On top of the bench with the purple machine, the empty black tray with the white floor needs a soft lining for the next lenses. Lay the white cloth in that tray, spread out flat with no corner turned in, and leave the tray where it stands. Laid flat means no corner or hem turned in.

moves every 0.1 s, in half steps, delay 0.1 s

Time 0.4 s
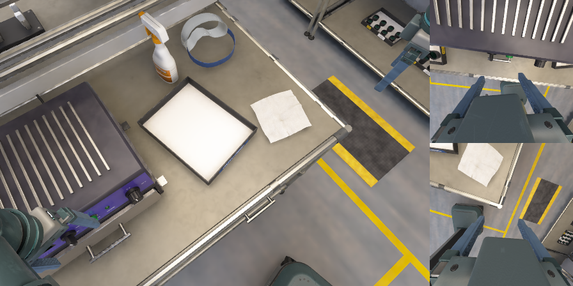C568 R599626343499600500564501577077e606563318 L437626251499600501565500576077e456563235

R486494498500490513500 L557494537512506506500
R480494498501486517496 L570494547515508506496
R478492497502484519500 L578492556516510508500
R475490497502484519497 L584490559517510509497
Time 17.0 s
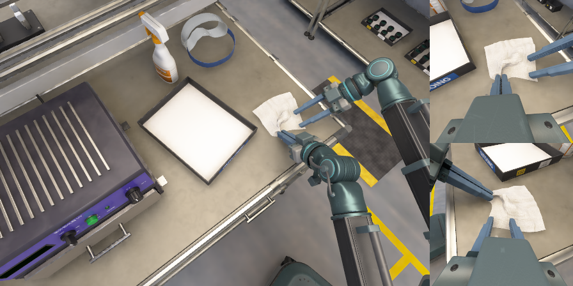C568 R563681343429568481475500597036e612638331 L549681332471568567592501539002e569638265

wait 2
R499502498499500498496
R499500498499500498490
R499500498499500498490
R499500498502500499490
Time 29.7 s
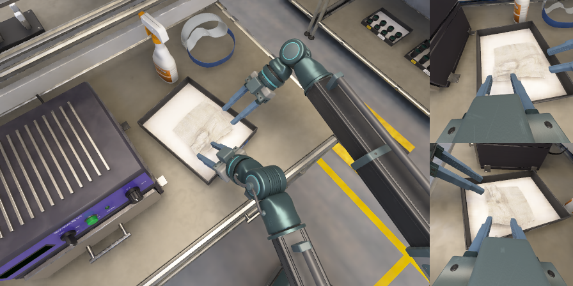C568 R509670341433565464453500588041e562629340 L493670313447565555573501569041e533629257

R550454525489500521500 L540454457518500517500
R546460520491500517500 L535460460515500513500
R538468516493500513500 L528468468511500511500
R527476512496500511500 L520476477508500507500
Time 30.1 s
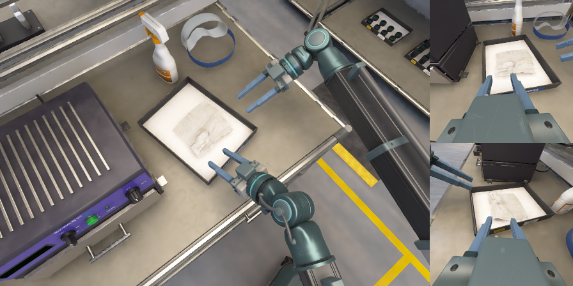C568 R519662346424552460453500588041e575629347 L501662305441552562573501569041e544629243

R516482508498500507500 L513484485506500505500
R507490502 L505490491
hold
R500496497
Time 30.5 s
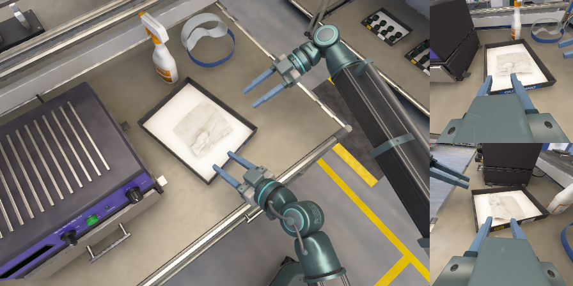C568 R522660348422548459453499588041e580629350 L503659303440548564573501569041e548629239

hold
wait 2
R492496493 L498498501500500500500
R483498491 L495500504499500498500
R467502487500502497500 L491504507
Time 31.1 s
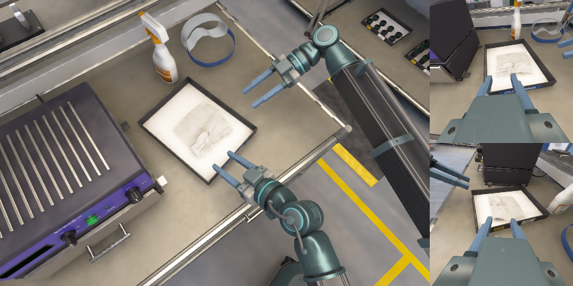C568 R521660347422548459453499588041e580629350 L503660303440548564573501569041e548629239

R453506486502504496497 L489506511496500498497
R440508481504506495500 L486508518495500496500
R429508477504508492500 L483510523495500494500
R422510474504508492500 L478510524495500494500
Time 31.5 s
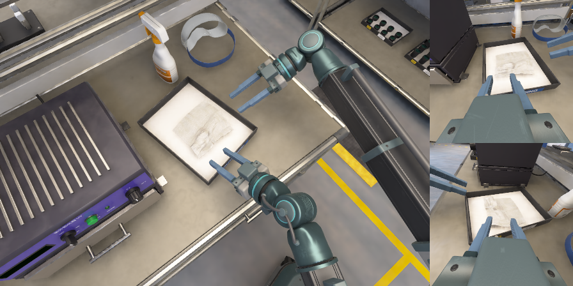C568 R510662345423551462456500590041e571630346 L500662307441551562573501569038e545630243

R419510474504506492500 L478510524494500495500
R418512475504506492500 L478512524494500495500
R418512475504508492500 L480512526495500494500
R419512474504508492500 L480512523495500494497
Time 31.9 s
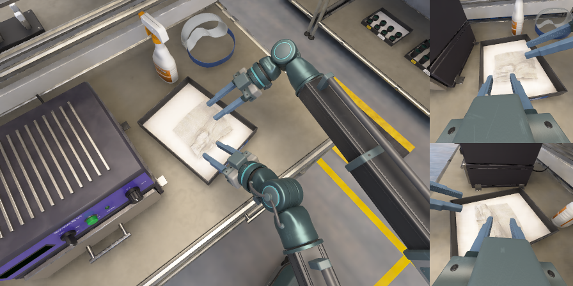C568 R491665339424557468461500592038e552629338 L495665313443557560573501569038e539629252

R423512476504508492497 L480514523492500493500
R433516479504506489500 L483518521491500492500
R444522480506504485500 L486524518489500489500
R458530485508504481500 L489530511486500485500
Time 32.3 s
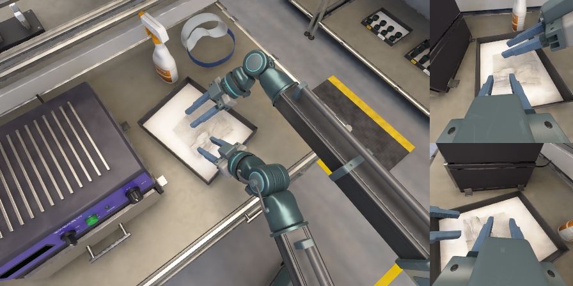C568 R477670335428564473465500594035e537629332 L491670318447564556573501569035e533629260

R473534491508504478500 L493534508483500485500
R485534494508502478500 L498534504482500483500
R495530496508500478500 L500532500484500482500
R500524497507500482500 L499524498487500487500
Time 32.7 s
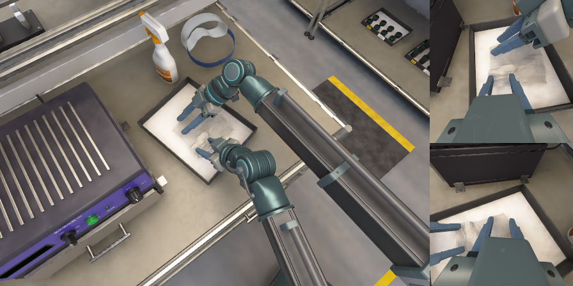C568 R473676334437574478466500594035e530629329 L490676320454575548573501569035e529629265

R500514497505500486500 L500514497490500490500
R500506497504500492500 L500506497
L500502497498500497500
R502498499
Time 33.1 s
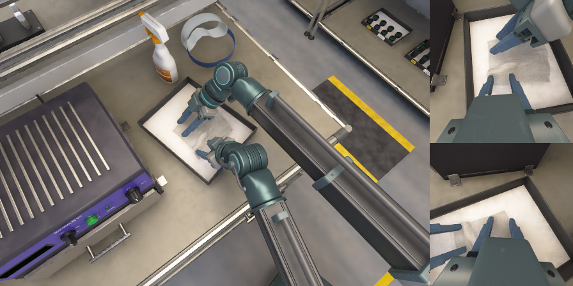C568 R473680334443580480466500594035e525629328 L490680319459580543573500569035e525629269

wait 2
L500498497
L504498495
L507498492
L511498489
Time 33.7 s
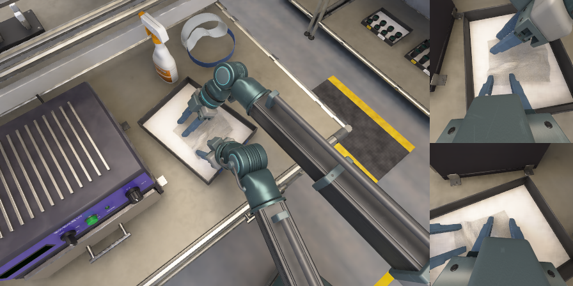C568 R473680334444580480466500594035e525629328 L490680319459580543573500568035e526629268

R499498498 L515498486
L515498486
L513498487
R498498501 L513498490
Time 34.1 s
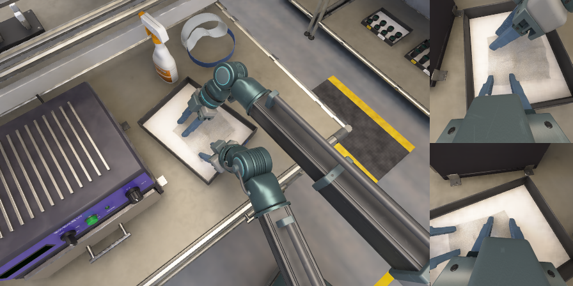C568 R473680334444580480466500594035e525629328 L492680317459580543573500568035e528629267

hold
L505498496
R500498500502500499500
hold
R500498500500500500500
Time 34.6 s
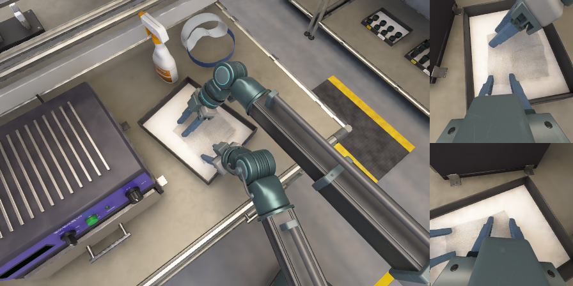C568 R473680334444580480466500594035e525629328 L494680316459580543573500569035e529629266

R500494500500500503500 L502494499501500502500
R500488500498500507500 L503488498505500506500
R503478500497500512500 L504478495510500510500
R510468500495500516500 L505470494513500513500
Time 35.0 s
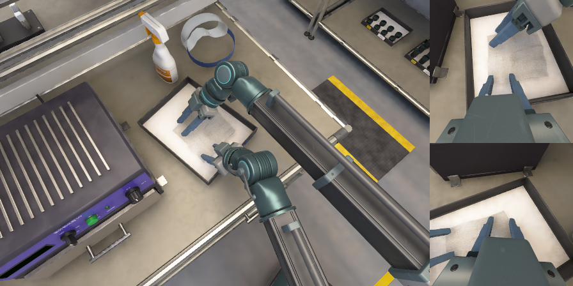C568 R472679334442578479466500594035e525629329 L494679316457578545573501569035e530629265

R524462504493500521500 L509462488515500516500
R536456510493500523500 L513458485518500517500
R551456516491500525500 L520456477518500517500
R562456521493500523500 L526458472518500517500
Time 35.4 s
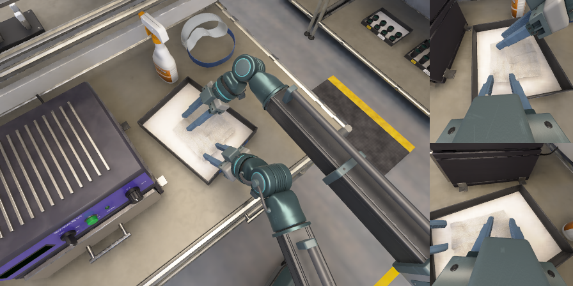C568 R479671337429566475466500594035e539629332 L497671313448566554573501569035e538629255

R572460525493500521500 L531460468517500515500
R574464524493500518500 L531462465515500513500
R549476515496500511500 L531464465513500513500
R518488504 L528466468511500511500
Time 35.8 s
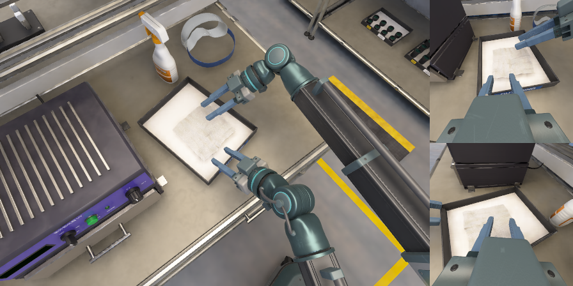C568 R492665341422556472466500594035e553629337 L502664307443556560573501569035e545629247

L516478478508500507500
L505488491
L502496499501500502500
L502496499
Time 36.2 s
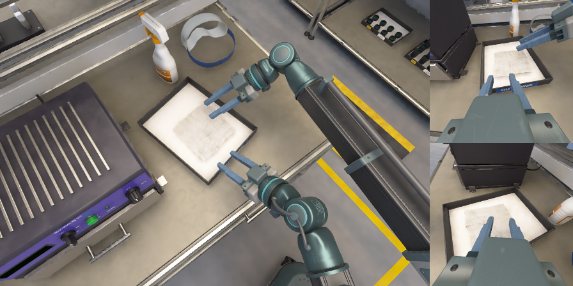C568 R493664342422556472466500594035e555629338 L505661304440550563573501569035e550629241

R500496497
hold
R507494499501500502500
R514492499500500503500
R524488502498500504500
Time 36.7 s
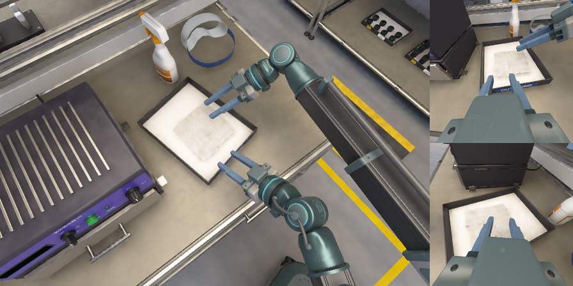C568 R494664342421555472466499594035e557629338 L506661304440550562573501569035e550629241

R532486503499500506500
R545482506499500508500
R553478507497500510500
R556476507496498511500
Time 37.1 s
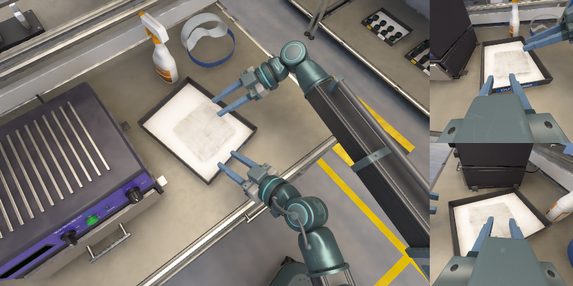C568 R502662343419551472467499594035e566629339 L506661304440550562573501569035e550629241

R556476507496498511500
R549480505496500508500
R539482505498500507500
R527486502499500506500
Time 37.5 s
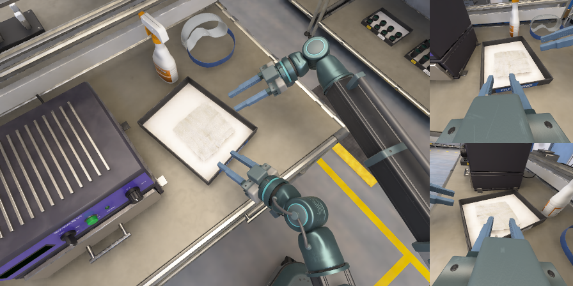C568 R511658345416546470466500594035e574629341 L506661304440550562573501569035e550629241

R518490501
R509494498
hold
hold
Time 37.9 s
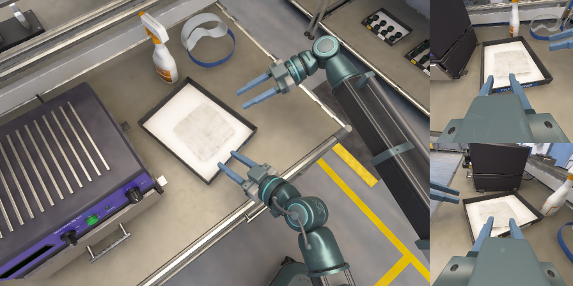C568 R516657345415544470466499594035e579629341 L506661304440550562573501569035e550629241

hold
hold
hold
hold
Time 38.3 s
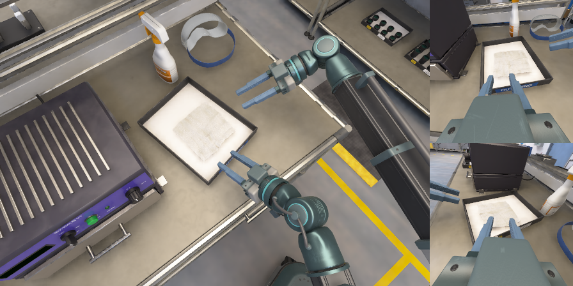C568 R516657345415544470466499594035e579629341 L506661304440550562573501569035e550629241

hold
hold
hold
hold
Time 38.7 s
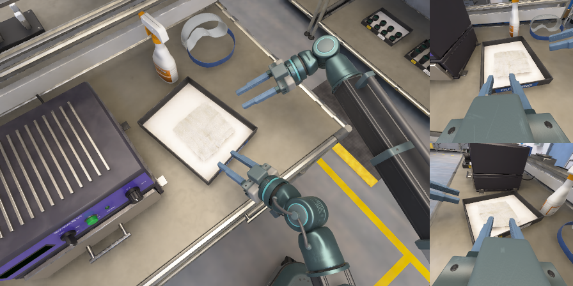C568 R516657345415544470466499594035e579629341 L506661304440550562573501569035e550629241

done
